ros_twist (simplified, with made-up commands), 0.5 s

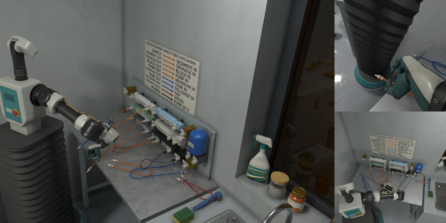R 156 -323 840, -30 -1 -95, -4 100 0, 9, tips 17 30 107, 18 64 108, 6 43 74, -10 41 66, -21 39 60. Base. Camera -1021 -1435 1970, 80 41 -44, 47 -88 5

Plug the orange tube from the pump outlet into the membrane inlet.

twist: {linear: {x: -0.018, y: 0.001, z: -0.087}, angular: {x: 0.00, y: -0.29, z: -0.10}}
gripper: {position: 0.009}
thumb: {thumb_x: 0.000, thumb_y: 0.000, thumb_z: 0.000}
index: {index_x: 0.000, index_y: 0.000, index_z: 0.000}
middle: {middle_x: 0.000, middle_y: 0.000, middle_z: 0.000}
ring: {ring_x: 0.000, ring_y: 0.000, ring_z: 0.000}
little: {little_x: 0.000, little_y: 0.000, little_z: 0.000}
cmd_vel: {linear: {x: 0.000, y: 0.000}, angular: {z: 0.000}}
